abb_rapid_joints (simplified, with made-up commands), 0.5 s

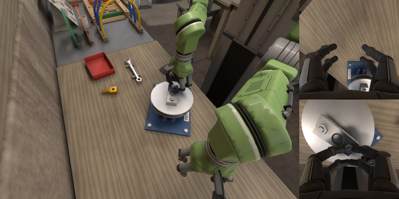R joints -41 -39 69 71 136 126 -96, 323 9 934, 0 0 -100, 4 -100 0, 12, tips 18 -14 130, 18 14 130, -18 6 130, -18 -6 130. L joints 17 -14 59 63 127 139 -109, 469 317 976, 0 0 -100, 78 -63 0, 62, tips 18 39 147, 18 -39 146, -18 -39 146, -18 39 146. Torso joints 834. Base. Camera 631 332 1416, -29 -52 -80, -88 48 0
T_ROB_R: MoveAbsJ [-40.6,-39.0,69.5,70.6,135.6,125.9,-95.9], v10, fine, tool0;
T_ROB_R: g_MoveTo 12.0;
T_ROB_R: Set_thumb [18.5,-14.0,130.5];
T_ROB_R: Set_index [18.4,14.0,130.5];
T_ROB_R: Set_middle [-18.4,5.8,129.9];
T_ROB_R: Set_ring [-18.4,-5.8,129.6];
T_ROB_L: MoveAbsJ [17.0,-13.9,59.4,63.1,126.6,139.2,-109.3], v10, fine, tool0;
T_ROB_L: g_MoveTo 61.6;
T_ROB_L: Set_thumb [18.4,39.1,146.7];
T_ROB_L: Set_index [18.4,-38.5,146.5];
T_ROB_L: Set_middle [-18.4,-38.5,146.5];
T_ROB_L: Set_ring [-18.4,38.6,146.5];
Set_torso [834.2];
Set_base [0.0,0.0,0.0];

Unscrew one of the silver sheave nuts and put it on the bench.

T_ROB_R: MoveAbsJ [-40.0,-40.6,72.6,69.0,134.9,126.7,-113.2], v30, fine, tool0;
T_ROB_R: g_MoveTo 16.3;
T_ROB_R: Set_thumb [18.5,-16.2,130.7];
T_ROB_R: Set_index [18.4,16.1,131.1];
T_ROB_R: Set_middle [-18.4,8.6,130.3];
T_ROB_R: Set_ring [-18.4,-8.6,130.0];
T_ROB_L: MoveAbsJ [17.0,-13.8,59.4,63.0,126.7,139.1,-109.3], v10, fine, tool0;
T_ROB_L: g_MoveTo 62.1;
T_ROB_L: Set_thumb [18.4,39.3,146.7];
T_ROB_L: Set_index [18.4,-38.6,146.6];
T_ROB_L: Set_middle [-18.4,-38.6,146.6];
T_ROB_L: Set_ring [-18.4,38.6,146.6];
